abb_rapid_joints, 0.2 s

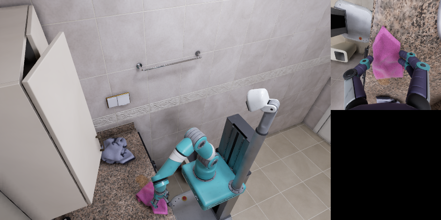R joints -14 21 113 -14 54 -17, 396 84 973, 0 0 -100, 95 30 0, 52, tips 0 -34 122, 10 33 123, -10 33 123. Torso joints 581. Camera 585 581 2155, -29 -67 -68, -92 39 0
MoveAbsJ [-14.1,20.7,113.5,-14.3,53.6,-17.3], vmax, fine, tool0;
g_MoveTo 51.9;
Set_thumb [0.0,-33.6,122.2];
Set_index [9.7,32.9,122.9];
Set_middle [-9.7,32.5,123.0];
Set_torso [581.1];

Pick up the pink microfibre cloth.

MoveAbsJ [-14.4,24.5,116.4,-12.0,45.6,-15.0], vmax, fine, tool0;
g_MoveTo 52.6;
Set_thumb [0.0,-33.0,122.4];
Set_index [9.7,33.6,122.9];
Set_middle [-9.7,32.9,123.0];
